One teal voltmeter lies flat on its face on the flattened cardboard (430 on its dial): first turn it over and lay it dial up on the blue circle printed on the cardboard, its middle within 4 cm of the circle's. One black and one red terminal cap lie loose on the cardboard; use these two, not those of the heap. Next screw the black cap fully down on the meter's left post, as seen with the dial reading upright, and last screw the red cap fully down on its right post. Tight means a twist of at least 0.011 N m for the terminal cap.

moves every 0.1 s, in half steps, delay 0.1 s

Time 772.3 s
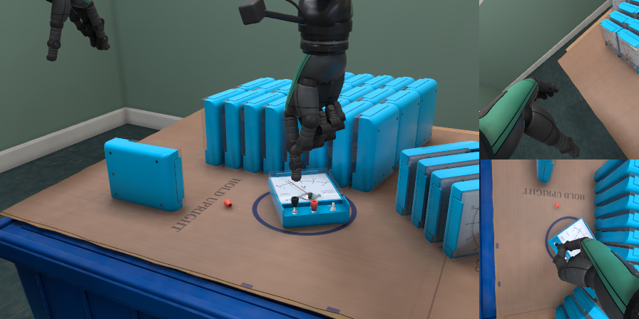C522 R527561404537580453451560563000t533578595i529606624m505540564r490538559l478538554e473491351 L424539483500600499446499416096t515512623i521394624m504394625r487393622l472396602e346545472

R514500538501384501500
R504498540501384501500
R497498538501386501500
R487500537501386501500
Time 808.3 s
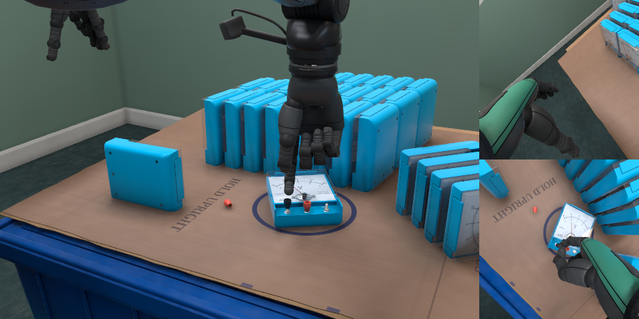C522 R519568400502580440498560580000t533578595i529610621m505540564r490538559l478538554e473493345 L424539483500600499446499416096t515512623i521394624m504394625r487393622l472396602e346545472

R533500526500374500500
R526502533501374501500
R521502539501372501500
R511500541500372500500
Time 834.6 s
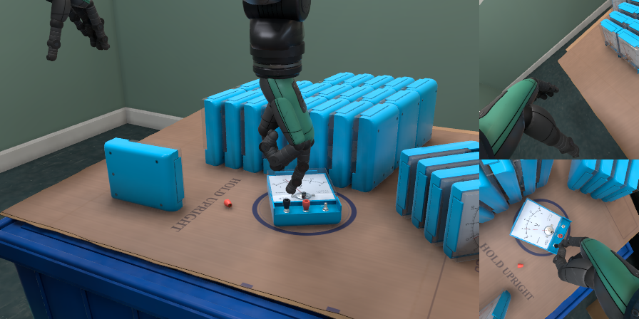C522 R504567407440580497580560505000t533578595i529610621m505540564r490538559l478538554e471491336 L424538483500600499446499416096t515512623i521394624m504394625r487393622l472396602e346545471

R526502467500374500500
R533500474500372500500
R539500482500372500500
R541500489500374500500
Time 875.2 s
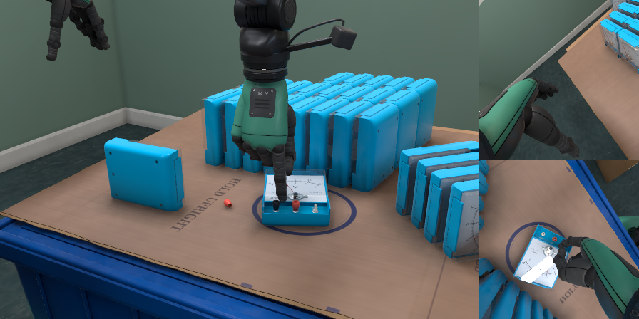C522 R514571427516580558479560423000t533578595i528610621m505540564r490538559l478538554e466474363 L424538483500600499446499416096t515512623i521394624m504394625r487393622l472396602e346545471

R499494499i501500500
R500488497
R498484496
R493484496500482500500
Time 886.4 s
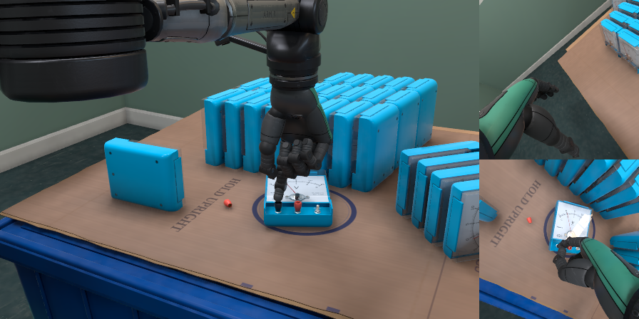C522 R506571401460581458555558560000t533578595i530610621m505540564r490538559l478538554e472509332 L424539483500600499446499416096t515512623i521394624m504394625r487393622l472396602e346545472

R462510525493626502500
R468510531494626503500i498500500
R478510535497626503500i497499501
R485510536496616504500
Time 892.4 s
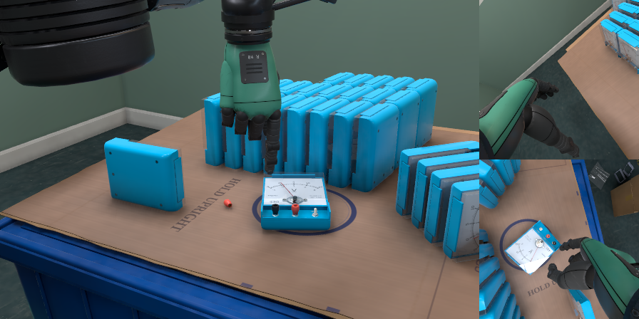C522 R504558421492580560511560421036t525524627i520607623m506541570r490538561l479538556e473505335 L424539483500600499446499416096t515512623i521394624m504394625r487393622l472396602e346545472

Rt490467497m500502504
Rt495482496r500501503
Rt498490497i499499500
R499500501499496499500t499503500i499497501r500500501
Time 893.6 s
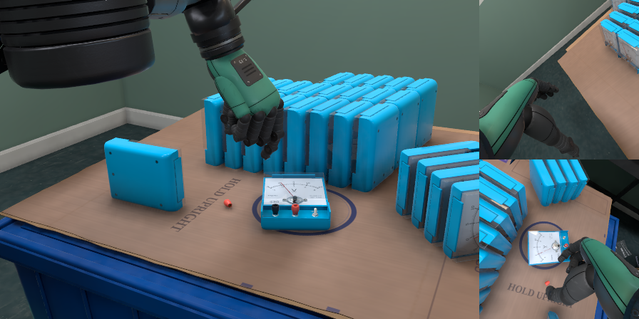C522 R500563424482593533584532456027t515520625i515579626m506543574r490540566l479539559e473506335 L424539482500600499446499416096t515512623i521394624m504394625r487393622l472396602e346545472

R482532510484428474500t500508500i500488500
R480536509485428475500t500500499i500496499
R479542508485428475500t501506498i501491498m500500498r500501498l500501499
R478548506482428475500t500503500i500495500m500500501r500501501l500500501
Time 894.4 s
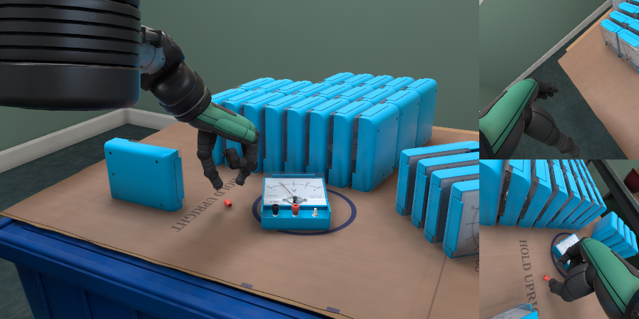C522 R492581426500600500589500545010t515529623i515564625m506543573r490540565l479539559e472510332 L424539483500600499446499416096t515512623i521394624m504394625r487393622l472396602e346545472

Rt499498501i499502501m500500502r500500502l500499502
Rt500501500i500498499
Rt500499500i500502500
Rt500499500i500501500
R500504500500504500500
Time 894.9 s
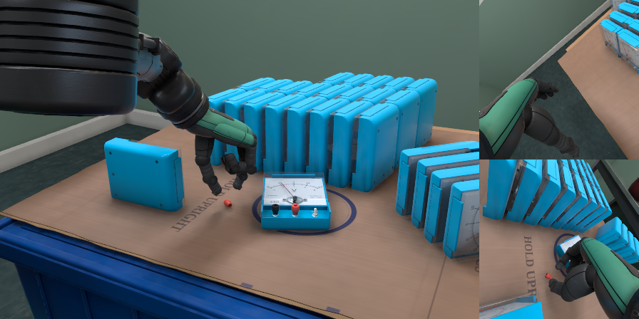C522 R492581426500600500589500546011t515528624i515565625m506543574r490540566l478539560e472510331 L424539483500600499446499416096t515512623i521394624m504394625r487393622l472396602e346545472

R500514500500506503500
R499520499500506503500
R499522499500504500500
R500516500
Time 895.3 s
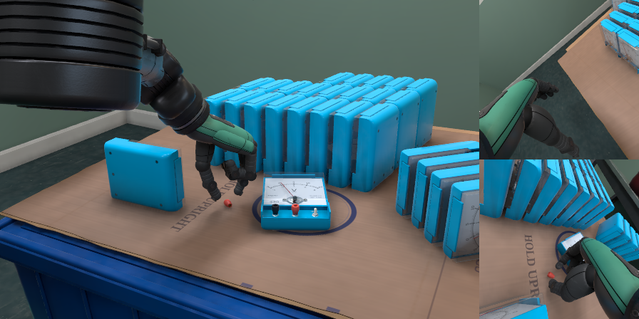C522 R492585426499600500591501542011t515528624i515565625m506543574r490540566l478539560e473510333 L424539483500600499446499416096t515512623i521394624m504394625r487393622l472396602e346545472

hold
R500500500
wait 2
R500500500e498506496
R500504500
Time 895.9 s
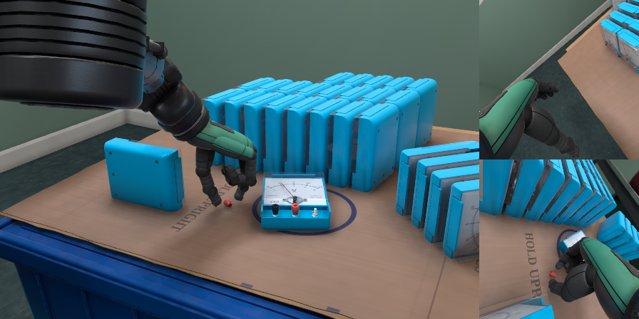C522 R492586426500600500591500542011t515528624i515565625m506543574r490540566l478539560e473510333 L424539483500600499446499416096t515512623i521394624m504394625r487393622l472396602e346545472

R499508499
R500508500
R500508500
R499508499
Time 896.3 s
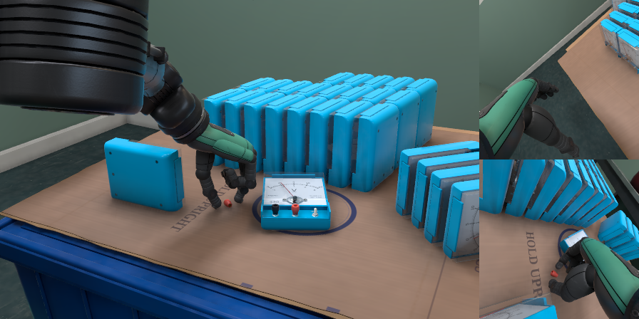C522 R493588426500600500591500542011t515528624i515565625m506543574r490540566l478539560e473511334 L424539483500600499446499416096t515512623i521394624m504394625r487393622l472396602e346545472

R499510499
R500498500t500502500i500498500l501500499
Rt501506499i501494499m500500497r500500497l501500498
Rl501500497
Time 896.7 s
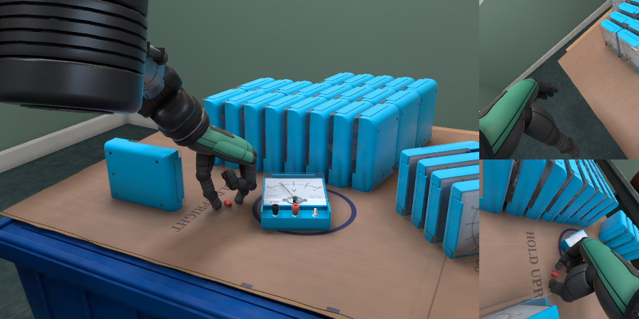C522 R493588426500600500591500542008t515530624i516563625m506543573r490540565l479539559e473511334 L424539483500600499446499416096t515512623i521394624m504394625r487393622l472396602e346545472

Rt500505499i500495499m500500497r500500497
R499498499m500500497r500500497l501500497
Rt500502500m500500497r500500497
Rt499494502i499507502m500499503r500500502l500500502
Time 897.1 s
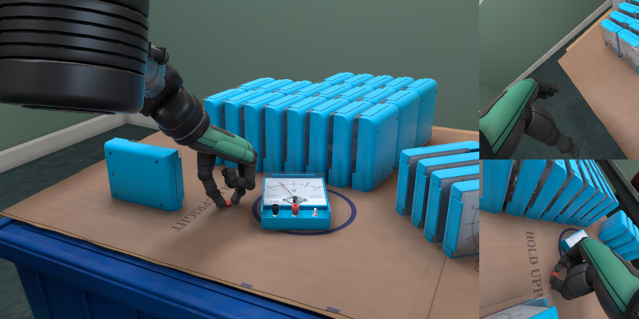C522 R492588426500600500591500542001t515535623i516558624m507543569r490540562l479539556e473511334 L424539483500600499446499416096t515512623i521394624m504394625r487393622l472396602e346545472

R499500499r500500505
Ri499506501r499501504l500500502
R500502500i499504500m500501502r500500502l500500502
hold
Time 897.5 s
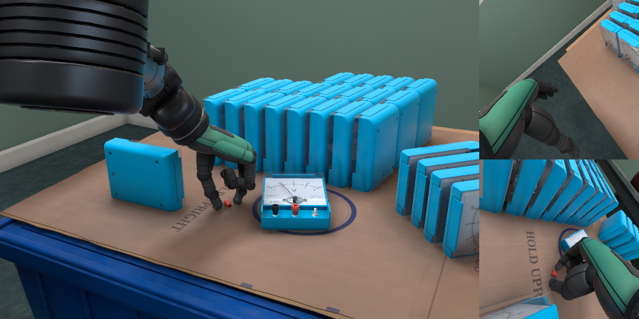C522 R492588426500600500591500542009t515529625i515564625m507542573r490540566l479539558e473511334 L424539483500600499446499416096t515512623i521394624m504394625r487393622l472396602e346545472

Rt501499500i500502500
Ri500501500
Rt501506500i501495500
Ri500496500
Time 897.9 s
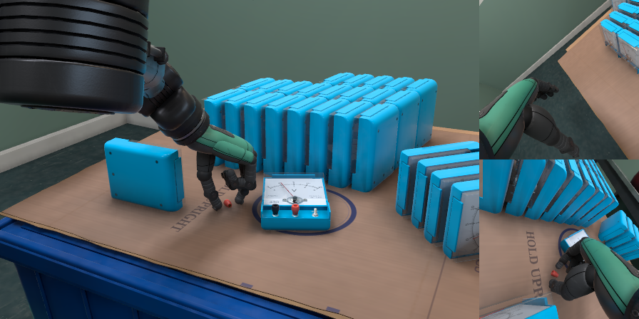C522 R492588426500600500591500542011t515529625i515566625m507543574r490540566l479539560e473511334 L424539482500600499446499416096t515512623i521394624m504394625r487393622l472396602e346545472

Ri500495500
Rt500507499i500495500
Rt500506499
Rt500506500i500495500
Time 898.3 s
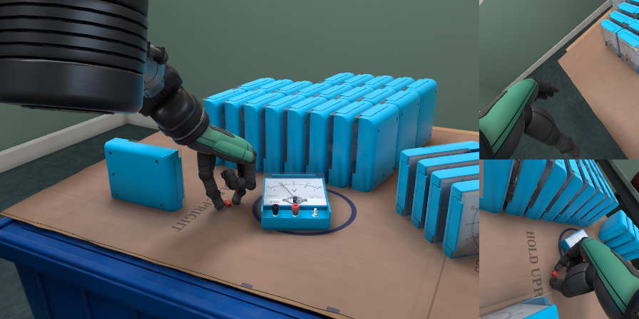C522 R492588426500600500591500542002t515535625i516559626m507543574r490540566l479539560e473511334 L424539483500600499446499416096t515512623i521394624m504394625r487393622l472396602e346545472

Rt500504500i500495500
Rt500502499i500497499
Rt501506497i501493497m500500498r500500498l500501498
Rm500500497r500500497l500500497
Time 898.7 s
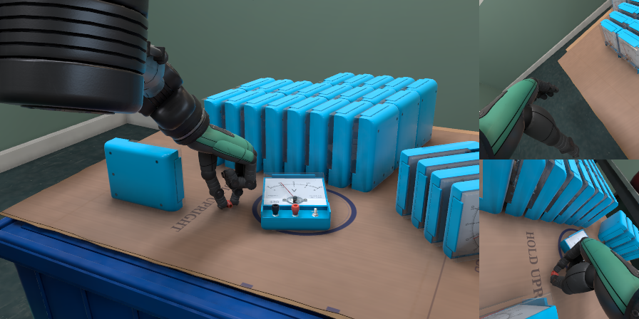C522 R493588426500600500591500542000t515537625i516557626m507543574r490540566l479539559e473511334 L424539483500600499446499416096t515512623i521394624m504394625r487393622l472396602e346545472

Rt501508498i501492498m500500497
Ri501493498m500500497r500500497l501500498
Rm500500497r500500497l501501498
Rm500500497
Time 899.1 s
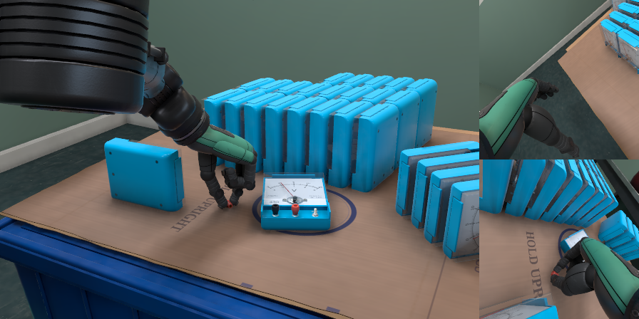C522 R493588426500600500591500542000t515538624i516556626m507544570r491540562l479539556e473511334 L424539483500600499446499416096t515512623i521394624m504394625r487393622l472396602e346545472

hold
R498498493500494500500m500500498r499501498l500501499
R497492480500482500500m500501498l500501498
R493488463500468500500m500501498
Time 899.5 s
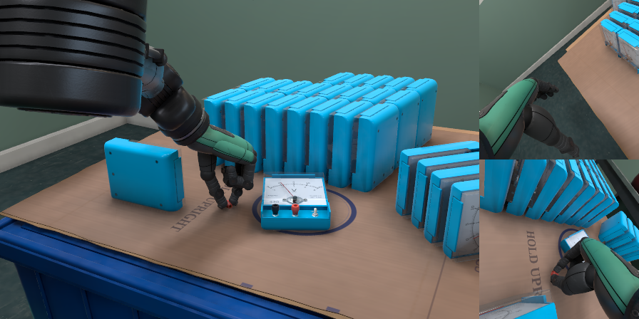C522 R492587424500600500588500547000t515538624i516556625m507544567r490541560l479541554e472512331 L424539483500600499446499416096t515512623i521394624m504394625r487393622l472396602e346545472

R492490445500452500500t501506498i501494498r500501498
R491496434499442501500
R497500431500438503500r500501499
R503502433500438503500i501495498
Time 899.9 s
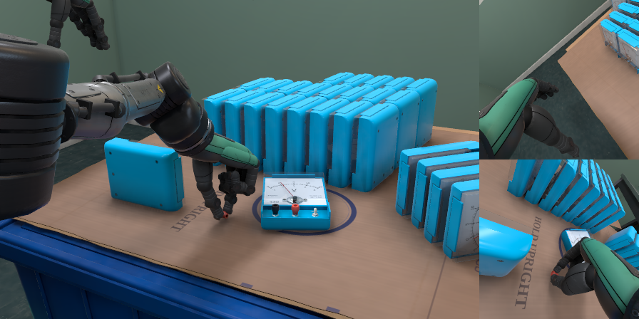C522 R491586410499600500560501580000t515538624i516556625m507545566r490542558l479541553e460520311 L424538482500600499446499416096t515512623i521394624m504394625r487393622l472396602e346545472

R508502433500440500500t501505498m500499500r500500501
R511502439500444500500m500499501l500500501
R513500446501448501500
R510500460501460501500
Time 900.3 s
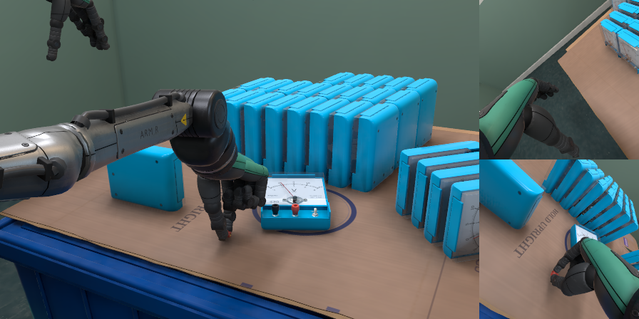C522 R493586399500600500531500595000t515538624i516556625m507544567r490541559l478541554e451523302 L424538483500600499446499416096t515512623i521394624m504394625r487393622l472396602e346545472

R505500480500478500500
hold
R500500500
hold
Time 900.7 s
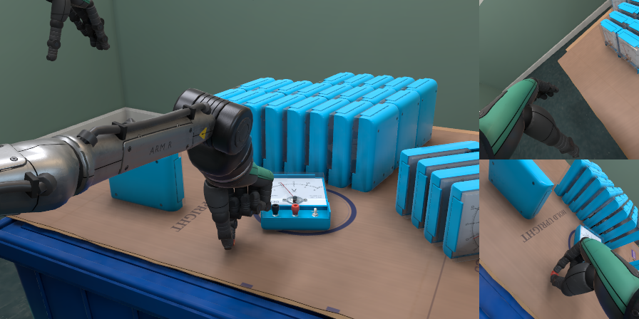C522 R494586397500600500522500598000t515538624i516556625m507544567r490541559l478541554e450523301 L424539483500600499446499416096t515512623i521394624m504394625r487393622l472396602e346545472

R500500500
R500504500
R500508500
R500508500
R500506500
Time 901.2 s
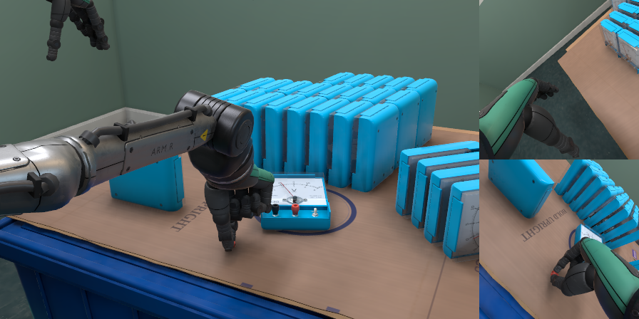C522 R494588397500600500522500598000t515537624i516556625m507544567r490541559l478541554e450523302 L424539483500600499446499416096t515512623i521394624m504394625r487393622l472396602e346545472

R500498500
R499498499
hold
hold
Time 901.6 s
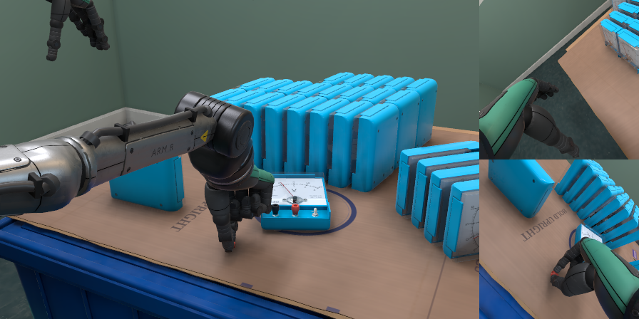C522 R494587397500600500522500598000t515537624i516556625m507544567r490541559l478541554e450523302 L424539483500600499446499416096t515512623i521394624m504394625r487393622l472396602e346545472

hold
R500500500
Rt500504499i500497499
Rt500501500i500499500
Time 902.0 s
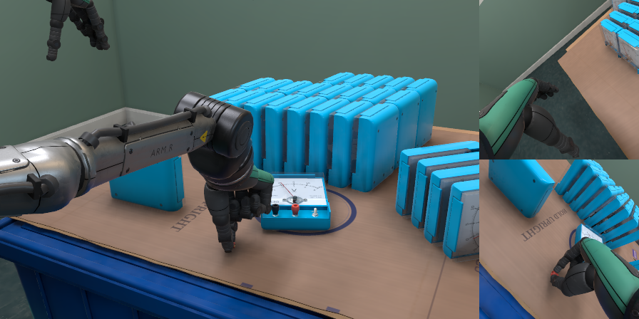C522 R494587397500600500522500598000t515537624i516556625m507544567r490541559l478541554e450523302 L424539483500600499446499416096t515512623i521394624m504394625r487393622l472396602e346545472

Rt500499500i500501500
Rt500499500i500501500
Rt500498500i500502500
Rt500497500i500503500
Rt500493500i499507500m500500502r500500502l500500501
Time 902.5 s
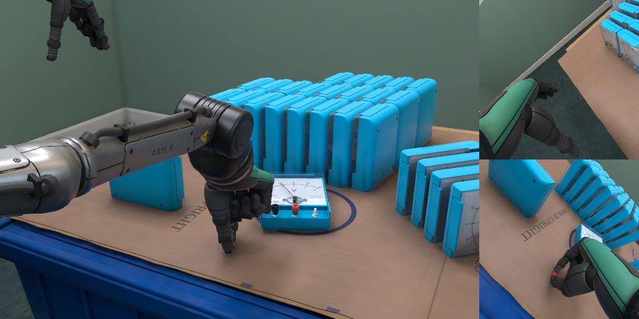C522 R494587397500600500522500598001t515535624i516558625m507544567r490541559l478541554e450523302 L424539483500600499446499416096t515512623i521394624m504394625r487393622l472396602e346545472

Ri499507500m500500504r500499504l500500502
Ri499506500m500500505r500499505
Ri499505500m499500505r500499503l500500502
R500494500500502497500m499500502r500500502
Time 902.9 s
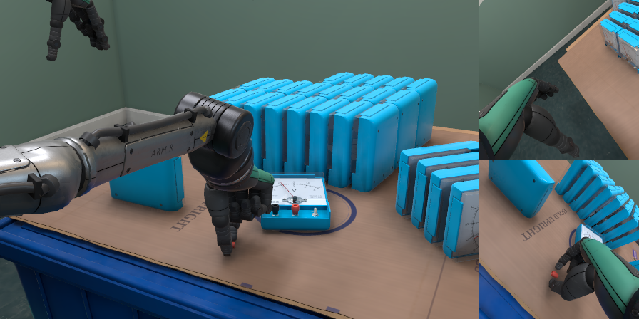C522 R494588397500600500522500598011t515529624i515565625m507544571r490540564l478541556e450523302 L424539483500600499446499416096t515512623i521394624m504394625r487393622l472396602e346545472

R497482500497502489500i499501500m500500502r500500502l500500502
R494474500494502475500i500499500m500500501
R490480502488500458500l501498503e478510485
R487490502484500444500l501498502e476522488
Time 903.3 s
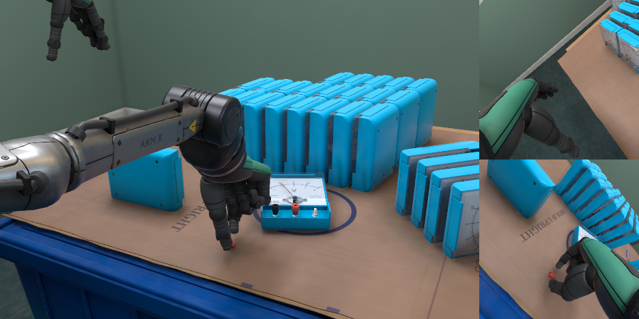C522 R494584397512599497523500597012t515528624i515567625m506544574r490540566l478541558e447524300 L424539483500600499446499416096t515512623i521394624m504394625r487393622l472396602e346545472

R489494503486500437500i500499500l500499501e477520489
R490492504486500434500
R489492503486500434500
R490494504487500441500l501500500
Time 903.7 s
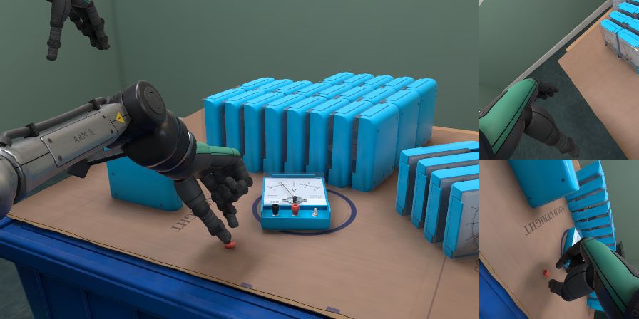C522 R493582397557581486523501597012t515528624i515566625m506544574r490540566l478539559e444528298 L424538482500600499446499416096t515512623i521394624m504394625r487393622l472396602e346544472

R494496503492500465500
hold
R501498499500500497500
hold
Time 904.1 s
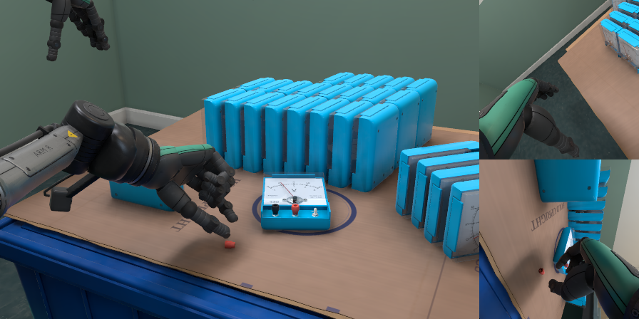C522 R492582397569571484523500597012t515528624i515566625m506544574r490540566l479539559e445529299 L424539483500600499446499416096t515512623i521394624m504394625r487393622l472396602e346544472

hold
R499510499500494500500
R498520496500490500500
R498526496499490501500
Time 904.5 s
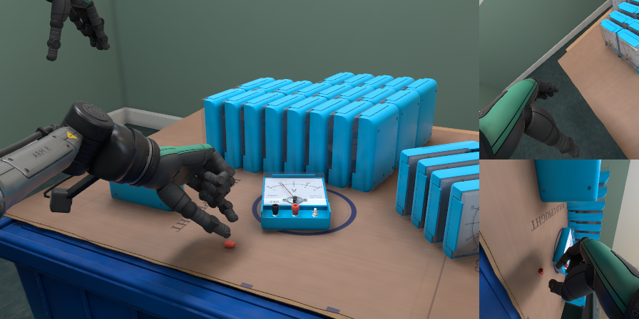C522 R492584397570570486519500598012t515528624i515566625m506544574r490540566l479539559e443529298 L424539483500600499446499416096t515512623i521394624m504394625r487393622l472396602e346544472

R500522497
R500512500
hold
hold
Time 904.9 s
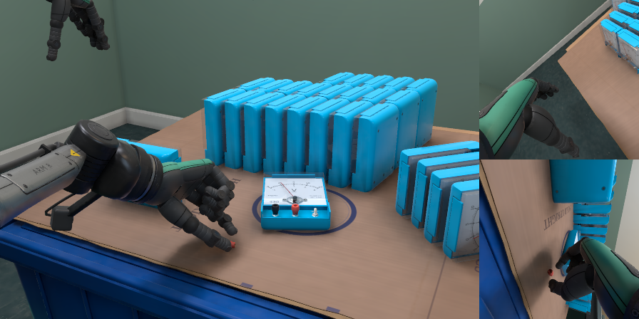C522 R492587397570571488517501599012t515528624i515566625m506544574r490540566l479539559e443529298 L424539483500600499446499416096t515512623i521394624m504394625r487393622l472396602e346544472

hold
R499502499
R499506499
R500508500
R500508500
R500508500501502499500
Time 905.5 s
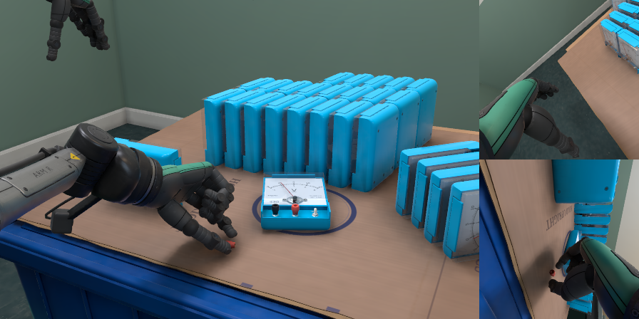C522 R492588397570571488517501599012t515528624i515566625m506544574r490540566l479539559e443530298 L424539483500600499446499416096t515512623i521394624m504394625r487393622l472396602e346544472

R500508500
R500508500
R500498500
hold
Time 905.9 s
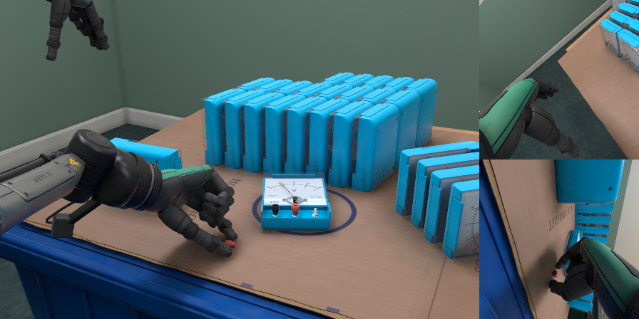C522 R492589397570570487518500598012t514528624i515566625m506544574r490540566l479539559e443530298 L424539482500600499446499416096t515512623i521394624m504394625r487393622l472396602e346544472

Rt502500500
Rt501500500
hold
hold
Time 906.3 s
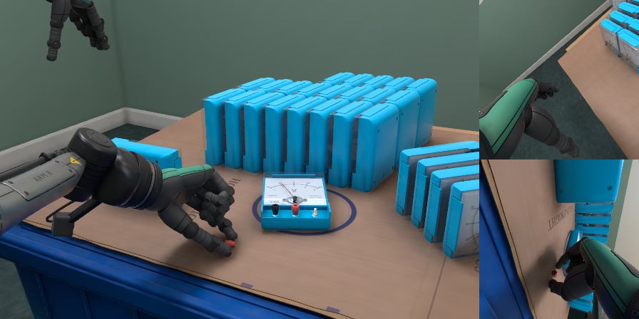C522 R492588397570570487518500598012t515528624i515566625m506544574r490540566l479539559e443530298 L424539483500600499446499416096t515512623i521394624m504394625r487393622l472396602e346544472

hold
R499502499
hold
hold
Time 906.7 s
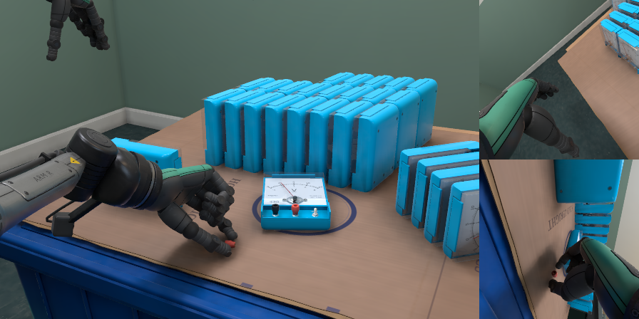C522 R492589397570570487518500598012t514528624i515566625m506544574r490540566l479539559e443530298 L424539483500600499446499416096t515512623i521394624m504394625r487393622l472396602e346544472

hold
hold
R501500499t501503500i500498500
Rt501504500i500496500
